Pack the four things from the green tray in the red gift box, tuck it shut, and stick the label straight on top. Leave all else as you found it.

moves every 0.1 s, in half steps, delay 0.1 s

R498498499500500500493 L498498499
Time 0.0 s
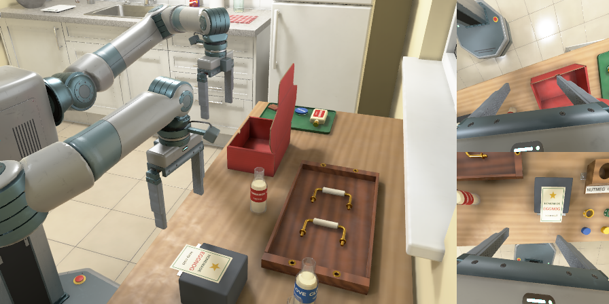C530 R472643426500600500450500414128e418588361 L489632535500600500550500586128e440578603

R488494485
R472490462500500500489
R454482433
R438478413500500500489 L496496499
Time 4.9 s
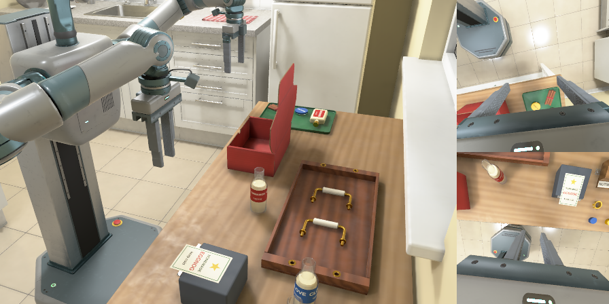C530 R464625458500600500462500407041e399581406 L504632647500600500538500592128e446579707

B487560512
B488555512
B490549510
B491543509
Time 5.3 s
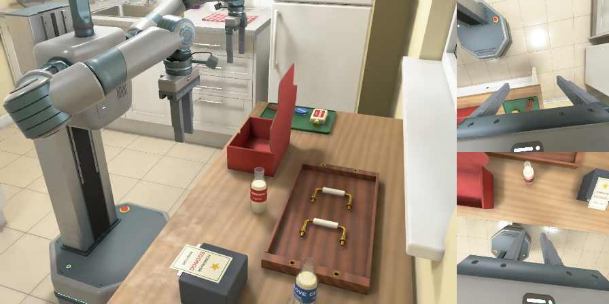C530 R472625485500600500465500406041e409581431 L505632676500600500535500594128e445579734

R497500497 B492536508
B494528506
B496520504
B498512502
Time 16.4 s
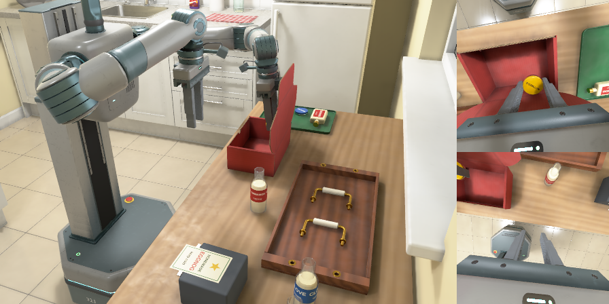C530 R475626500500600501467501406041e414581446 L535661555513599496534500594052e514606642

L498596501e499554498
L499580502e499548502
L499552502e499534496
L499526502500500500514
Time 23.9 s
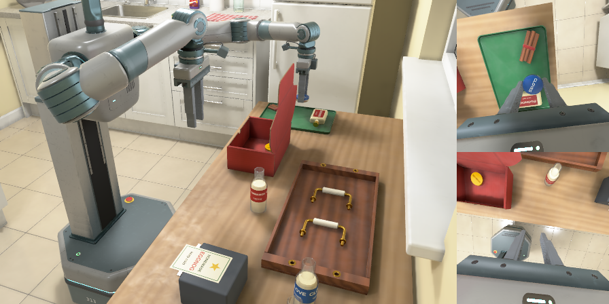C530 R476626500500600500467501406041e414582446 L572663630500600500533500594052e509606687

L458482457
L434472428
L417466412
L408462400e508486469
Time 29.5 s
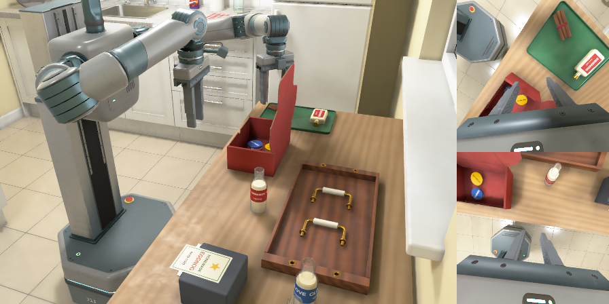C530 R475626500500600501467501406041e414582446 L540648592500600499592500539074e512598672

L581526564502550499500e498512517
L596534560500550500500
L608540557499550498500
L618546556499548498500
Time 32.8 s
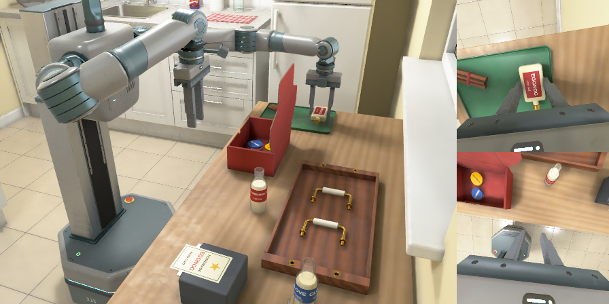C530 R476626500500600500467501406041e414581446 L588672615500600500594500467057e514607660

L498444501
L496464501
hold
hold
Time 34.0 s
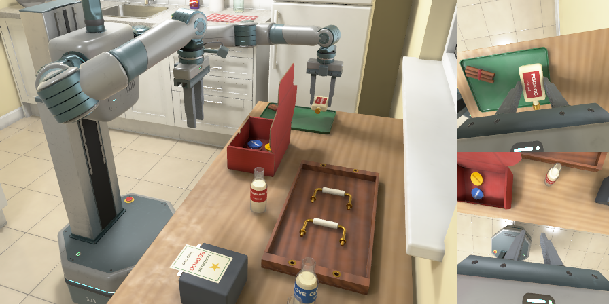C530 R476626500500600500467501406041e414581446 L588664615500600500594500467057e514603659

L496496501
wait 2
L471490493500486500500
L443484486500470500500
L418480480500458500500e492498564
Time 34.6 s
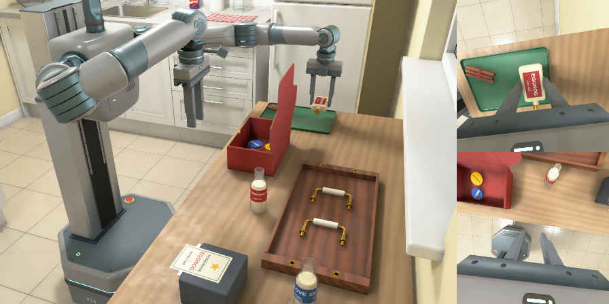C530 R476626500500600501467501406041e414581446 L586663615500600500595500470057e514603663

L405478477500452500500
L401476476500450500500
L398476475501448502500
L400476474499448502500
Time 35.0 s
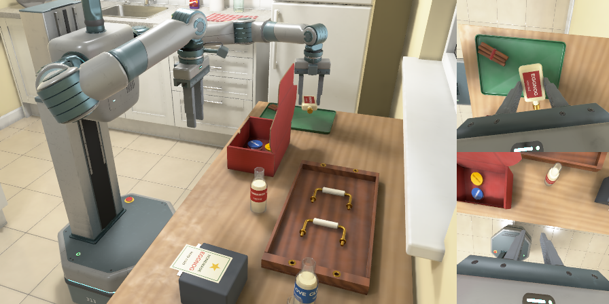C530 R475626500500600501467501406041e414582446 L572660611501600501600499496057e512603673

L400476472499448502500
L400474474499448502500
L400474472501448502500e494488518
L400474472501448502500
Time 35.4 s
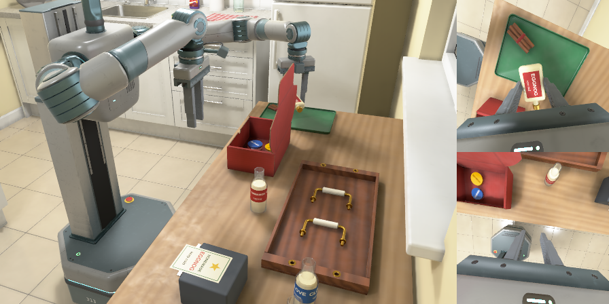C530 R476626500500600501467501406041e414582446 L556657606501600500597499525057e511602679

L401476468500448500500
L405478459500448500500
L409480443499448502500
L421480417499450502500
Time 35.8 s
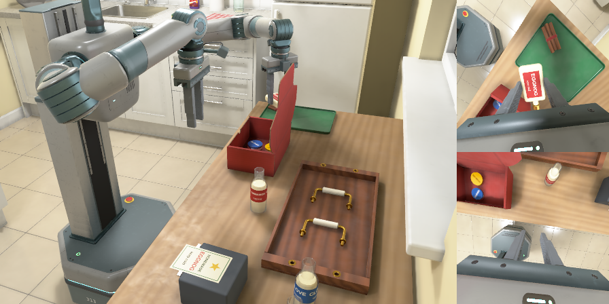C530 R475626500500600500467501406041e414582446 L540653601501600500586499552057e511600679

L431484394499452502500
L445486374500456500500e516480386
L454488363500458500500
L460490360500460500500
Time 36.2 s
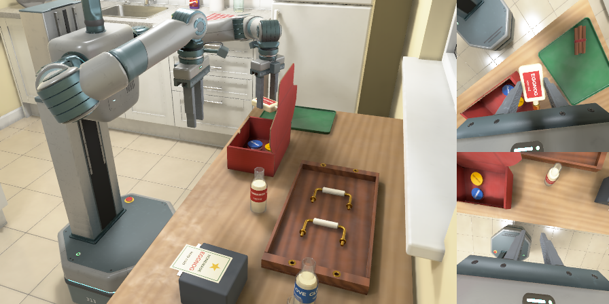C530 R476626500500600500467500406041e414582446 L530651583500600501569500573057e514597663

L462492359500462500500
L462492359498462499500
L463494359498464499500
L463506365498464499500e481494371
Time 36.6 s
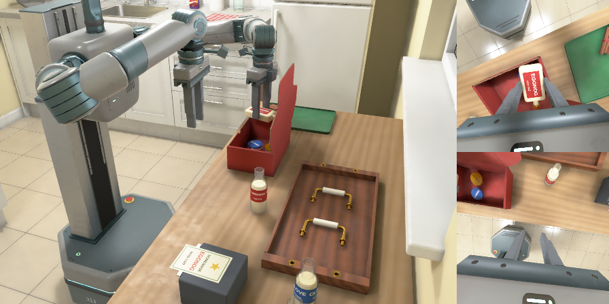C530 R476626500500600500467501406041e414582446 L524650560500600501551499586057e513596641

L466524377499468498500
L474552408499474498500
L484578440498484499500
L492598471498492501500
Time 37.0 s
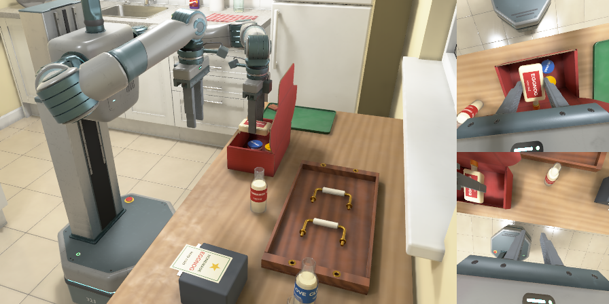C530 R475626500500600501467501406041e414581446 L519655541500600501536499593057e510598624

L497604490498496501500
L498596501
L499582502
L499552502
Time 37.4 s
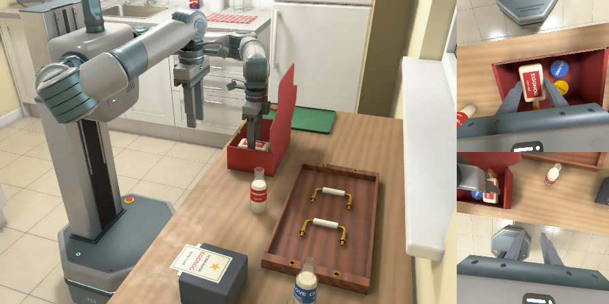C530 R476626500500600501467501406041e414581446 L519672538500600500533500594057e511608623

L499528502500500500514
hold
hold
hold
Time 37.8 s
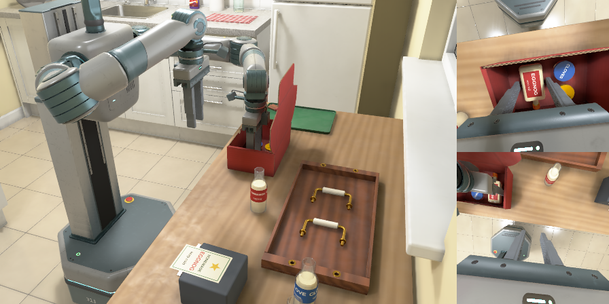C530 R475626500500600501467501406041e414581446 L519677538500600500533500594071e511610623

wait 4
L501498504
hold
hold
hold
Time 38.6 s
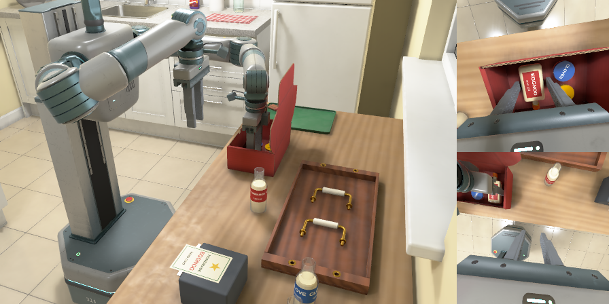C530 R475626500500600501467501406041e414581446 L519677538500600501533500594071e511611623

hold
L499468502e501480498
L499436502e499462496
L500396506e499436502
L502376514499502498500
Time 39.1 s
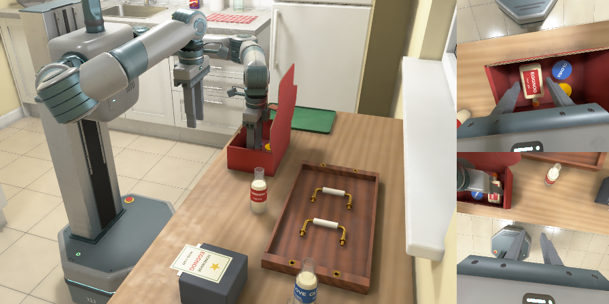C530 R475626500500600501467501406041e414581446 L519670539500600500533500594071e511605623

L508376539500506500500
L518390570500510500497
L527426603500514500500
L533458626500516500500
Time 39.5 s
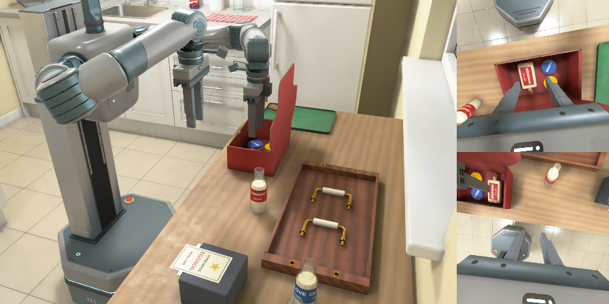C530 R475626500500600501467501406041e414582446 L521652547500600500537500593068e512595631

L536486637500518500500
L539496643501518502500e511506629
L537502643501518502500
L537502643501518502497
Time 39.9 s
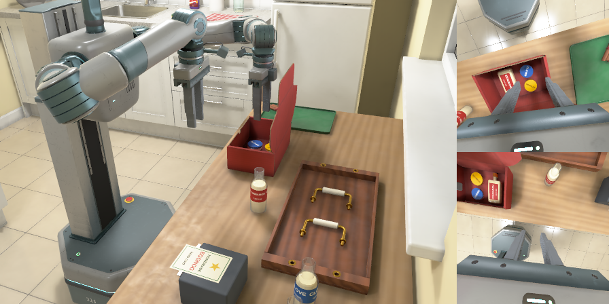C530 R475626500500600501467501406041e414582446 L528650570500600500546500589068e514596653

L537502643500518500500
L537502643502518499500
L537504643502518499500e480510621
L537504643502518499497
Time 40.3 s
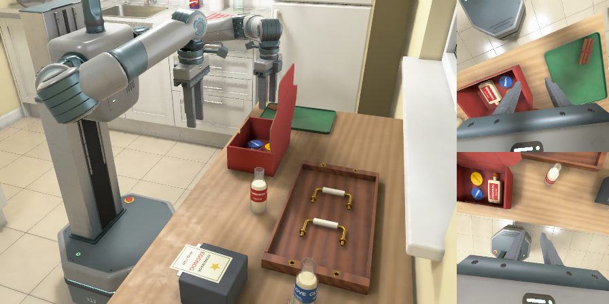C530 R475626500500600501467501406041e414582446 L534651593500600500555500583065e512598674

L537502643500518500500
L539504643500518500500
L538514639500518500500
L539528635502518499500
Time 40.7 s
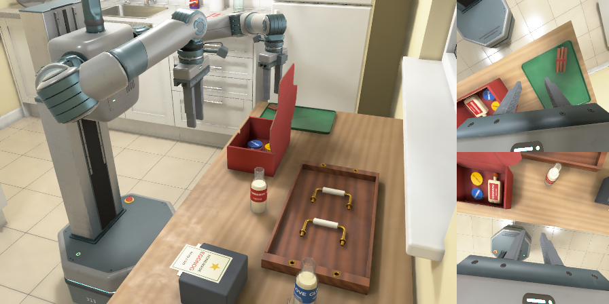C530 R475626500500600501467501406041e414582446 L540652616500600499564501577062e506600693

L540548624502516499500e465526579
L539564612502514499497e468526566
L533568589502512499497
L527562565
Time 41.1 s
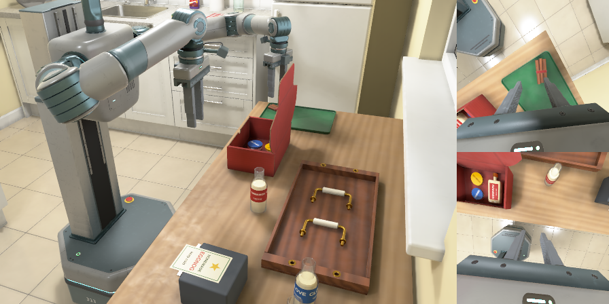C530 R475626500500600500467501406041e414582446 L547661635500600500570500571059e501605705

L516540537500506500500
hold
hold
hold
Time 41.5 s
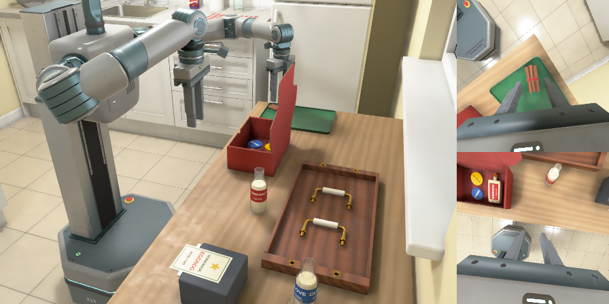C530 R476626500500600500467500406041e414582446 L549667639500600500572501569059e499607708

hold
hold
hold
L497498497
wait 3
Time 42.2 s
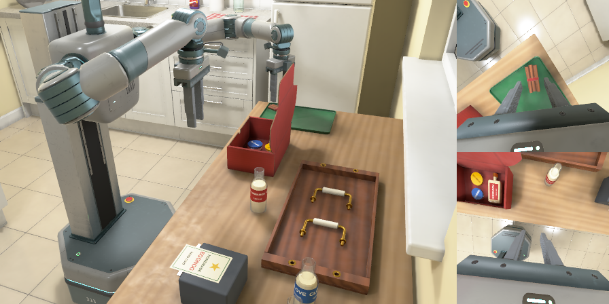C530 R476626500500600500467500406041e414582446 L549667639500600500572500569059e499607708

hold
L499522498
L499548498500498500500
L499566496
L497568497
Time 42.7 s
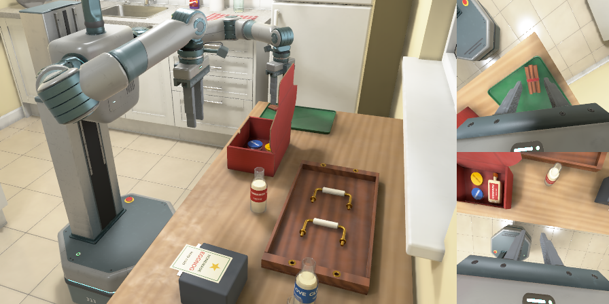C530 R475626500500600500467501406041e414582446 L549673639500600500572500570059e499610708

L497546497
hold
L498506501499500498500
L498500501
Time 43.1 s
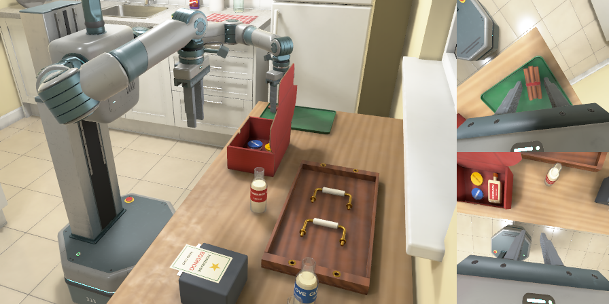C530 R476626500500600500467500406041e414582446 L549679638500600500571500570059e499613708

hold
L498498501500500500473
hold
hold
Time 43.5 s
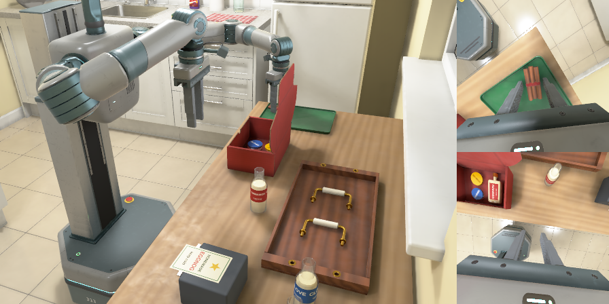C530 R476626500500600500467500406041e414582446 L549679638500600500571500570037e499613708

hold
L498496499
L498480499500500500493
L498460499500500500504
L498438501
L498426501
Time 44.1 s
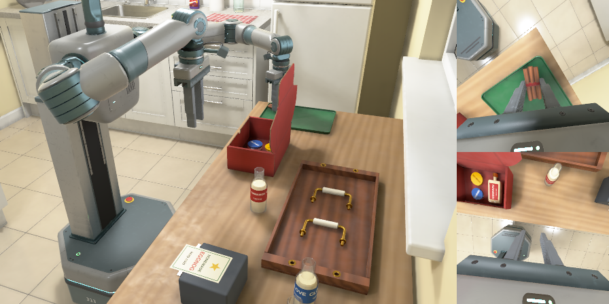C530 R476626500500600500467500406041e414582446 L549676638500600500571500570037e499611708

L498428501e506468490
Re502500501 L498440501e504470491
L499460498
L498480501
